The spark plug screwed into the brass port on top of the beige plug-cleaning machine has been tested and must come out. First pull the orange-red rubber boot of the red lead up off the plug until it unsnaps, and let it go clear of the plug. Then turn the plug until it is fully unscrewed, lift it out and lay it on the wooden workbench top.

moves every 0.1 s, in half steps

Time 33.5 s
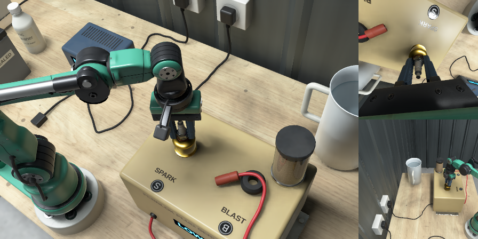C555 R484639339500600501400500497021

R500496500498386499500
R500496500500388498500
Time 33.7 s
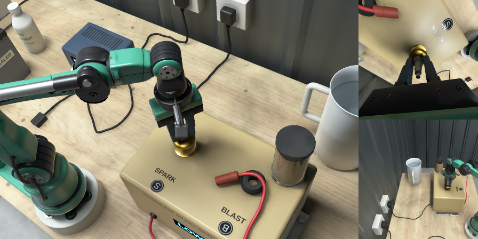C555 R484639339500600500410500456021

R500496500500390500500
R500496500500390500500
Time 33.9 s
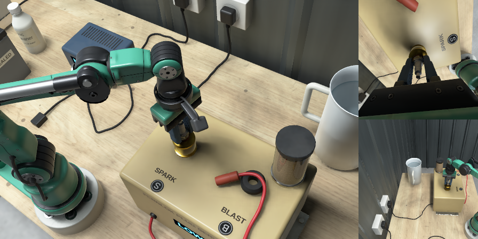C555 R484639339500600500435500424021

R500496500500388498500
R500496500500396498500
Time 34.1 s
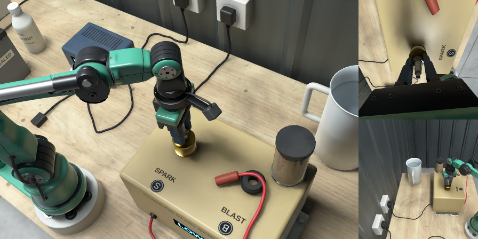C555 R484639339501600500471500404021

R500496500500434500500
hold
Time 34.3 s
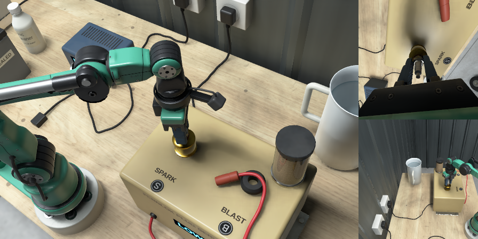C555 R484638339500600500490500401021

hold
R500500500500500500500
R500496500
